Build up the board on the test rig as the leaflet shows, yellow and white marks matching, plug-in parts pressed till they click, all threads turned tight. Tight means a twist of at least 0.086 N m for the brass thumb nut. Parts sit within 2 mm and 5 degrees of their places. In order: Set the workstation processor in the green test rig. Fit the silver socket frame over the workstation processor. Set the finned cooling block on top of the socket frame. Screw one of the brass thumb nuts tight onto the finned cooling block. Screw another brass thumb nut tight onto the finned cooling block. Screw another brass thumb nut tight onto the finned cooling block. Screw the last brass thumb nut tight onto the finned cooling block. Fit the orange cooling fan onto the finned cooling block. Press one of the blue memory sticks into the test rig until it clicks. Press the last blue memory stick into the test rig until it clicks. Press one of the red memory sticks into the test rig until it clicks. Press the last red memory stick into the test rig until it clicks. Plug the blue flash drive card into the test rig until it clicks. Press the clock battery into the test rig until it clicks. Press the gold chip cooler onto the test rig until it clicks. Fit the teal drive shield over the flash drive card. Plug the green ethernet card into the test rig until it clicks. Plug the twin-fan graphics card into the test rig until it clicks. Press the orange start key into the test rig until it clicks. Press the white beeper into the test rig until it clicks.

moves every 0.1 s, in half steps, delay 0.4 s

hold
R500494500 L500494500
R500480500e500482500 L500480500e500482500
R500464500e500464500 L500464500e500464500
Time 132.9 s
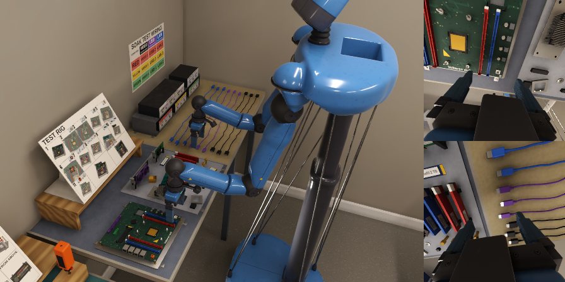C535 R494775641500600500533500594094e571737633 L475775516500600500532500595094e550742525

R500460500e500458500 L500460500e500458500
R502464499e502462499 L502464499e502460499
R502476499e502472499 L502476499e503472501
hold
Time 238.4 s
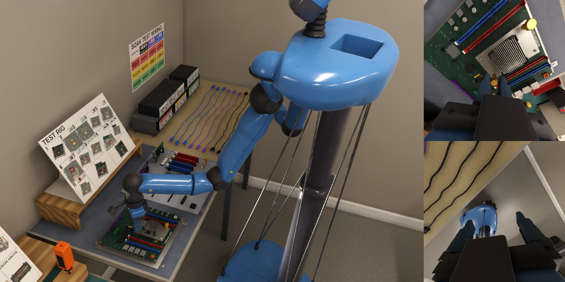C535 R579770694500600500577500564094e608734623 L439778496500600500542500409018e516727516

L500500500500396500500
L500500500500386500500
L500498500500384500500
L500498500500386500500
L500500500500386500500
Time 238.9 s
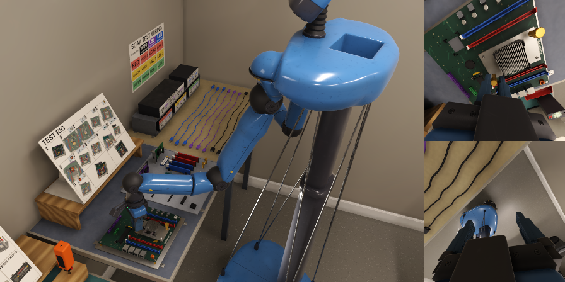C535 R579770694500600500577500564094e608734623 L439778496500600500572500431018e516727516

L500500500500384500500
L500500500502384499500
L500500500502386499500
L500500500500384500500
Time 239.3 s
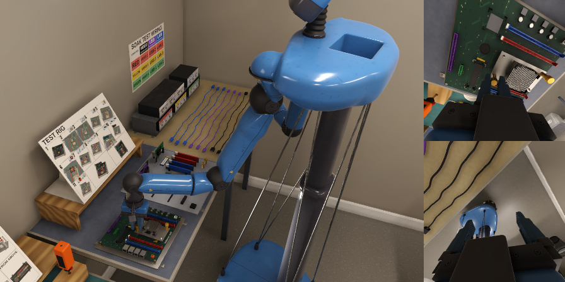C535 R579770694500600500577500564094e608734623 L439777496500600500599500512018e516727516

L500498500500384500500
L500498500500384500500
L502500499499386498500
L500500500500386500500
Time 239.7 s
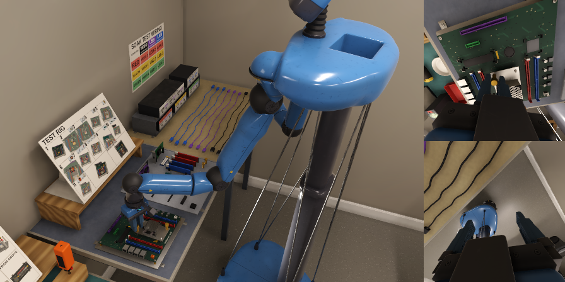C535 R579770694500600500577500564094e608734623 L439778496500600500553500585018e516727516

L500500500500384500500
L500500500500384500500
L500498500500386500500
L500498500500384500500
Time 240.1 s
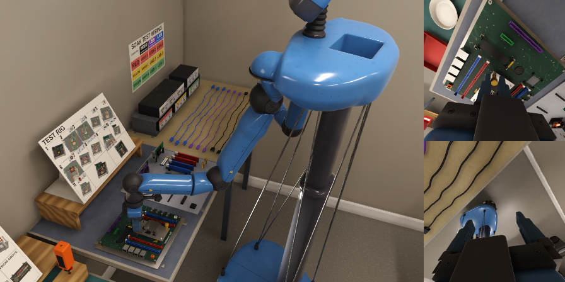C535 R579770694500600500577500564094e608734623 L439778496500600500478500598018e516727516

L500500500500384500500
L502500499500384500500
L502500499500386500500
L500500500500384500500
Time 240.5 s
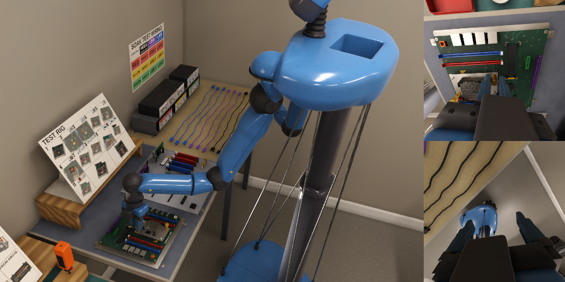C535 R579770694500600500577500564094e608734623 L439777496500600500406500535018e516727516

L500500500500384500500
L500498500500412500500
L500500500500458500500
L500500500
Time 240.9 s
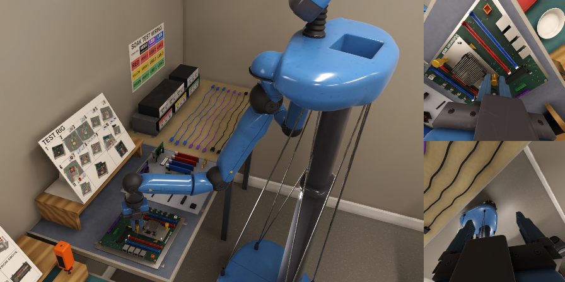C535 R579770694500600500577500564094e608734623 L439778496500600500409500459018e516727516

hold
hold
L500500500500500500482
hold
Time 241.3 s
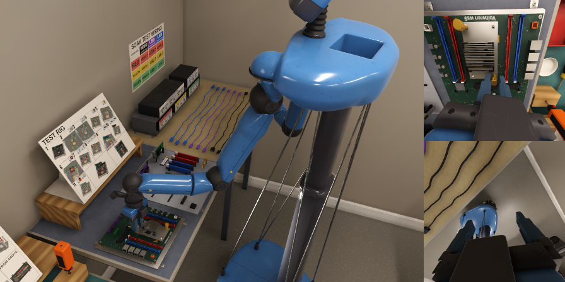C535 R579770694500600500577500564094e608734623 L439778496500600500451500413018e516727516

hold
hold
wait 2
L500498500500526500500
L500498500500574500500
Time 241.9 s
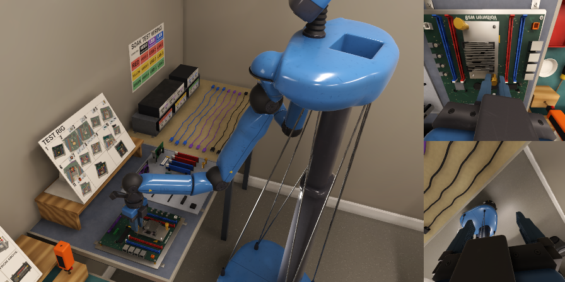C535 R579770694500600500577500564094e608734623 L439778496500600500451500413014e516727516

L500500500500606500500
L500500500501614502500
L500500500501616502500
L500500500500616500500
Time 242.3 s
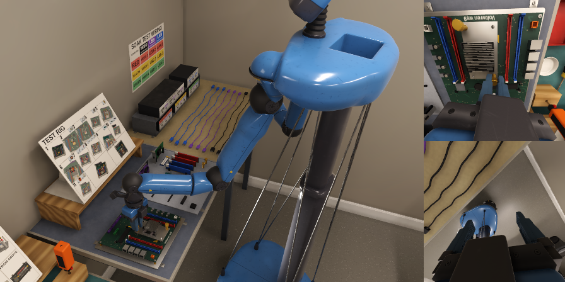C535 R579770694500600500577500564094e608734623 L439778496500600500437500422013e516727516

L500500500500616500500
L500500500500616500500
L500500500500616500500
L500500500500616500500
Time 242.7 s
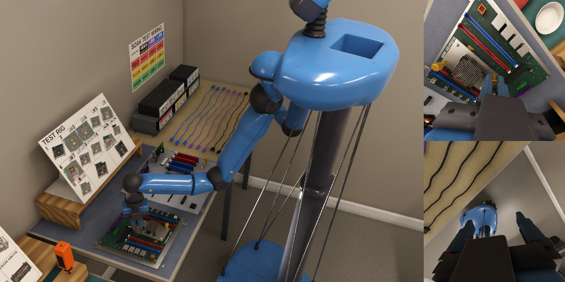C535 R579770694500600500577500564094e608734623 L439778496500600500401500487013e516727516

L500500500500616500500
L500500500500618500500
L500500500500618500500
L502500499500618500500
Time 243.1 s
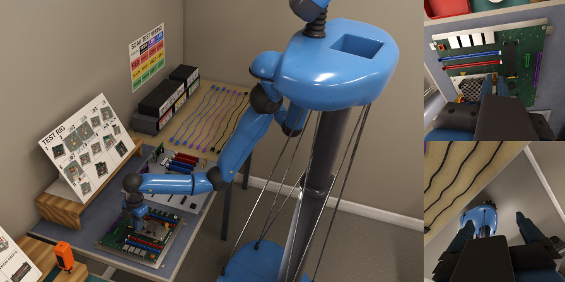C535 R579770694500600500577500564094e608734623 L439778496500600500435500576013e516727516

L502500499500618500500
L500500500500618500500
L500500500500616500500
L500500500500618500500
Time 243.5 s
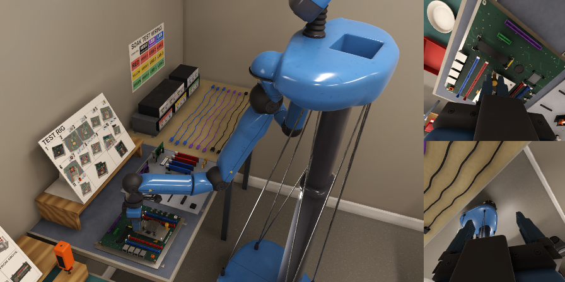C535 R579770694500600500577500564094e608734623 L439778496500600500518500598013e516727516

L500500500500616500500
L500500500500616500500
L500500500502618499500
L500500500502618499500
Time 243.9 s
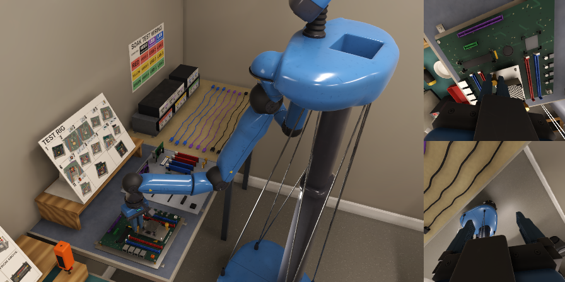C535 R579770694500600500577500564094e608734623 L439778496500600500588500548013e516727516

L500500500501590502500
L500500500501544502500
L500500500500512500500
hold
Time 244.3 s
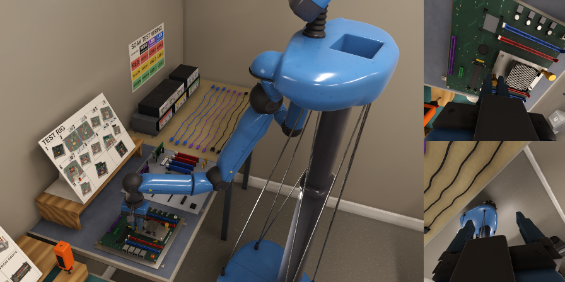C535 R579770694500600500577500564094e608734623 L439778496501600500596499473014e516727516

hold
L500500500500502500510
L500500500500502500506
hold
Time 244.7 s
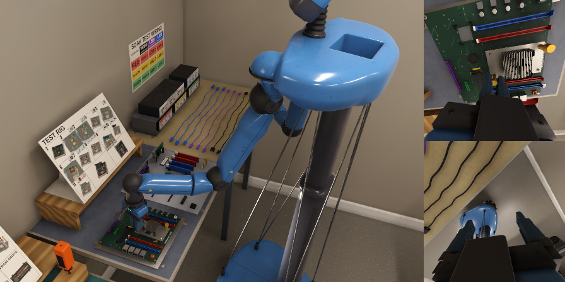C535 R579770694500600500577500564094e608734623 L439778496500600500577500437013e516727516

hold
hold
hold
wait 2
L503476501
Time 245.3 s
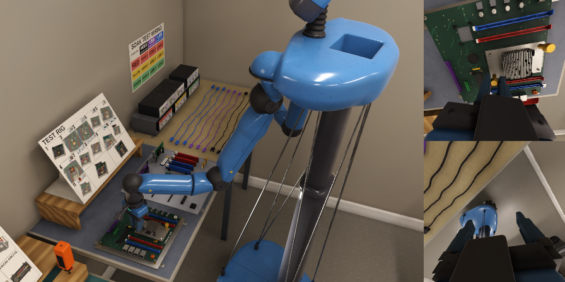C535 R579770694500600500577500564094e608734623 L439778496500600500577500436019e516727516

L507456508500498500500
L522464541500496500500
L542484574500494500503
L553494593500492500500
L558500600499490498500
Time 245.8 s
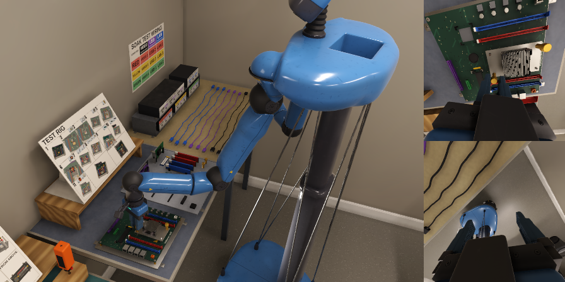C535 R579770694500600500577500564094e608734623 L440773497500600500577500436019e516727516

L559504604499490498500
L559506602502490499505
L559506602502490499500
L557504602502490499500
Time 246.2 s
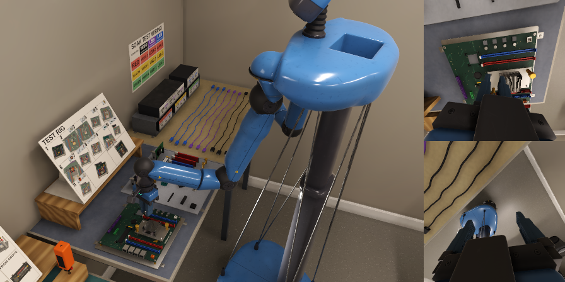C535 R579770694500600500577500564094e608734623 L451771516500600500581500441019e528731523

L558504604502492499500
L558504604502492499500
L558504604502490499500
L559506604502490499503
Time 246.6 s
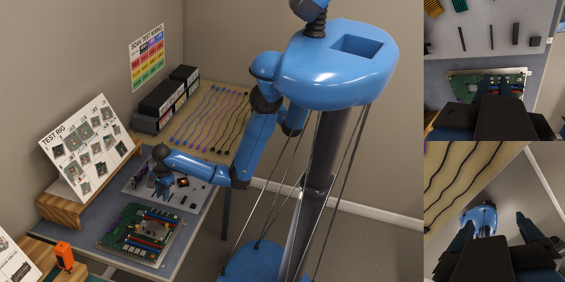C535 R579770694500600500577500564094e608734623 L464772539500600500585500448024e540734527

L557506602502490499500
L557506602502490499500
L557506602502490499500
L556508601501492497500
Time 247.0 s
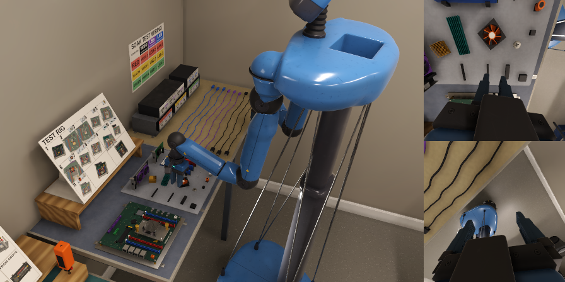C535 R579770694500600500577500564094e608734623 L477773562500600500589500454024e546734528

L554508599501492497500
L552508596502492499500
L548506584502492499500
L539504573502492499500
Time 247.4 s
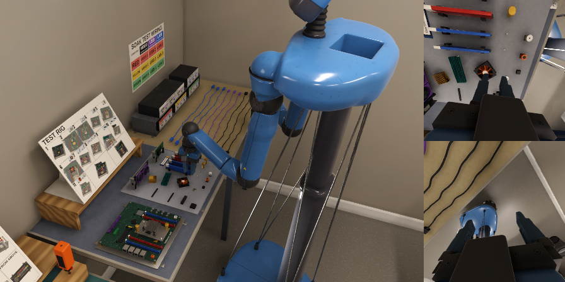C535 R579770694500600500577500564094e608734623 L488774581500600500591500460027e546734529

L530504555
L521504539500498500500
L511502522500498500500
hold
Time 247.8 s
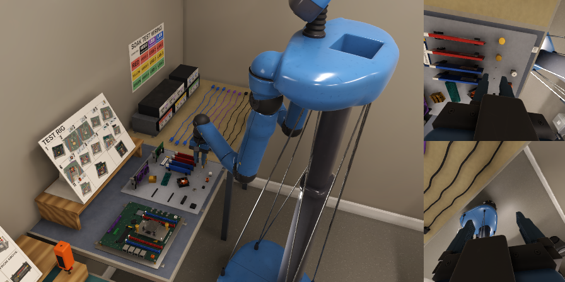C535 R579770694500600500577500564094e608734623 L500776603500600500594500466027e543733538

hold
hold
hold
L498514501
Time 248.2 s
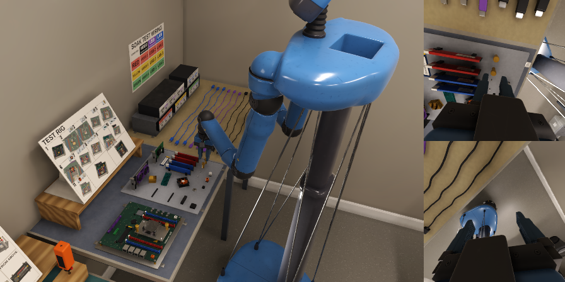C535 R579770694500600500577500564094e608734623 L503776608500600500594500467027e543733541

L497530503
L498532501
L500526500
L500524500
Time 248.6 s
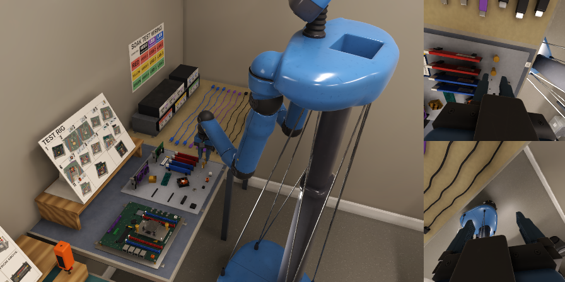C535 R579770694500600500577500564094e608734623 L503777608500600500594500467027e543733541

L500522500
L500512500
hold
hold
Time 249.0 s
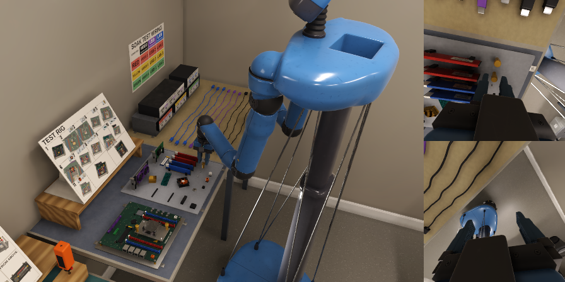C535 R579770694500600500577500564094e608734623 L502783608500600500594500467027e543733540

L500500500502500499473
hold
hold
L500498500
hold
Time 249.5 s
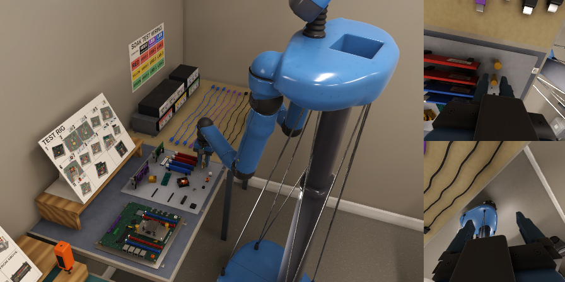C535 R579770694500600500577500564094e608734623 L502786608500600500594500467027e543733540

hold
hold
hold
L499478498
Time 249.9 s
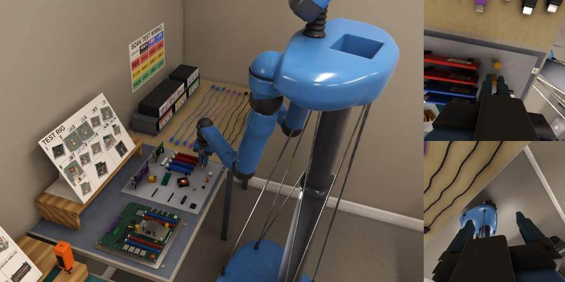C535 R579770694500600500577500564094e608734623 L502786608500600500594500467014e543733540

L495458493500494500500
L486458475498466501500
L474468456498438501500
L468476446499426498500
L467480442499422498500
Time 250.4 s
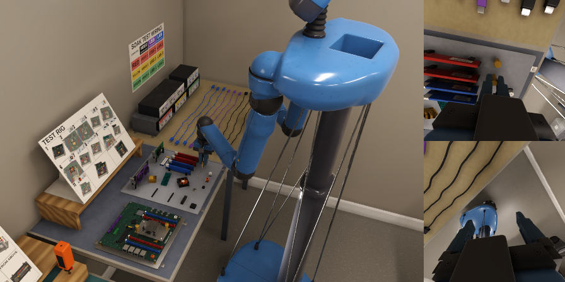C535 R579770694500600500577500564094e608734623 L502781608500600501595500469013e543733540

L467484442500420500500
L468486444498420501500
L468490444498422501500
L467494442498422501500
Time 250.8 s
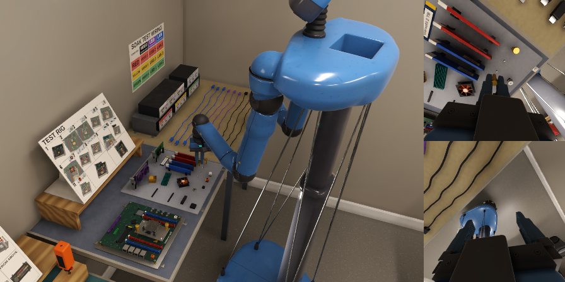C535 R579770694500600500577500564094e608734623 L495775597501600500598499522013e543734535

L467496442500420500500
L465498443500420500500
L465498443498422501500
L468498444498422501500
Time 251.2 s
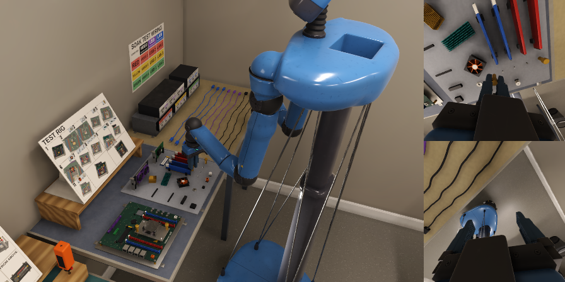C535 R579770694500600500577500564094e608734623 L489773586500600500572500569013e544734532

L468498444500422500500
L468498444500420500500
L466498445500420500500
L465498443498420501500
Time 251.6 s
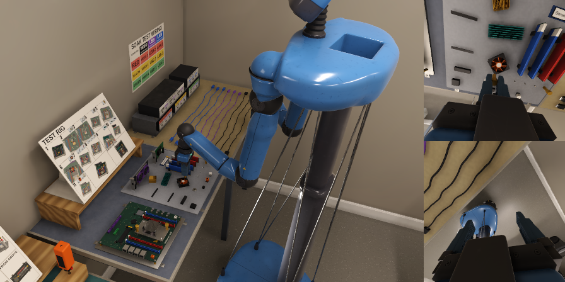C535 R579770694500600500577500564094e608734623 L480772571500600500511500599013e545734529

L467498442498422501500
L468498444500422500500
L468498444500420500500
L468498444497422499500
